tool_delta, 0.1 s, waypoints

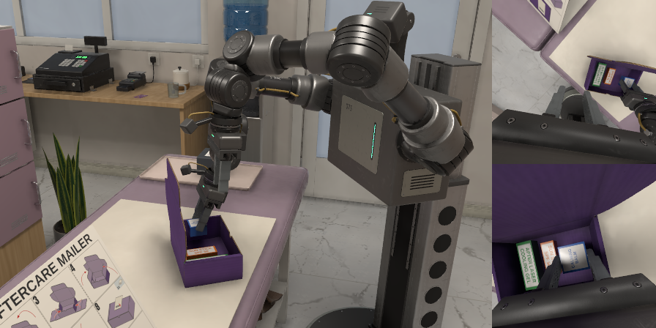R -127 644 1228, -36 93 -10, -28 0 96, 47. L -50 419 984, -8 100 -2, -28 0 96, 34. Base. Camera 736, 0 36 93, 100 -1 0

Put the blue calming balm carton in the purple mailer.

R487499540501501500492 L500501500500500499499 B500500500
